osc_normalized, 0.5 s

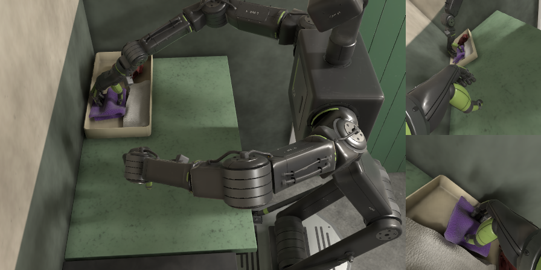R 689 -220 893, 2 -1 -100, 100 7 2, 49, tips 15 17 124, 21 81 125, 4 82 125, -12 76 122, -27 78 109. L 512 159 976, 2 -7 -100, -22 97 -8, 50, tips 15 -14 124, 21 -79 125, 4 -79 125, -13 -80 122, -28 -82 109. Base. Camera 344 906 1959, 1 -68 -74, -100 -2 0

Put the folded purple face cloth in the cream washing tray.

[-0.010, -0.031, 0.214, 0.000, 0.000, 0.000, -0.18, 0.000, -0.027, 0.000, 0.000, 0.014, 0.000, 0.000, 0.009, 0.000, 0.000, 0.034, 0.000, 0.000, 0.029, 0.000, 0.000, 0.000, 0.000, 0.000, 0.000, 0.000, -0.05, 0.000, 0.000, 0.000, 0.000, 0.000, 0.000, 0.000, 0.000, 0.000, 0.000, 0.000, 0.000, 0.000, 0.000, 0.000, 0.000, 0.000, 0.000]
